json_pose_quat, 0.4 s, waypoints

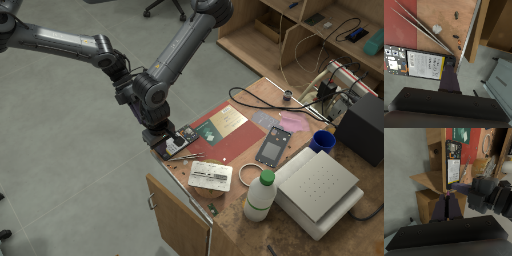R 432 -20 831, 63 28 -72, 58 46 68, 11. L 528 16 769, 0 0 -100, 41 -91 0, 0. Camera 1137 -33 1696, -58 15 -80, 26 97 -1
{"right": {"position": [0.432, -0.020, 0.831], "rotation": [0.232, 0.432, 0.822, 0.290], "gripper": 0.011}, "left": {"position": [0.528, 0.016, 0.769], "rotation": [0.002, -0.977, -0.212, 0.001], "gripper": 0.000}}

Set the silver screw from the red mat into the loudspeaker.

{"right": {"position": [0.422, -0.045, 0.849], "rotation": [0.212, 0.442, 0.830, 0.265], "gripper": 0.000}, "left": {"position": [0.516, 0.059, 0.789], "rotation": [0.002, -0.977, -0.213, 0.001], "gripper": 0.013}}
